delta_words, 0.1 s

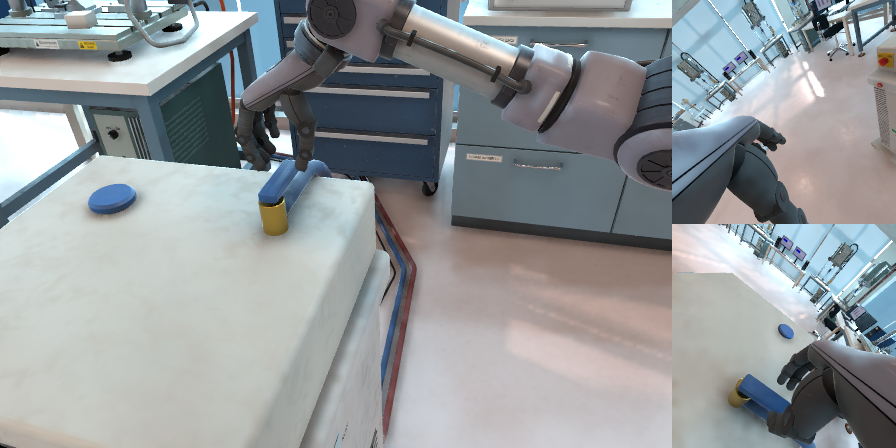R -88 313 586, 0 100 0, -96 0 29, 37, tips 15 22 124, 23 74 125, 5 75 125, -13 74 122, -34 74 109. L -366 205 -257, 0 100 0, 96 0 -30, 96, tips 15 12 123, 26 -105 124, 5 -106 125, -16 -106 122, -40 -102 103. Camera 453, -4 58 82, 100 7 0

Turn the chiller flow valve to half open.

R down 14 tipaway 0 close 3t500501500i500497500m500496500r500496500l501496500 L right 0
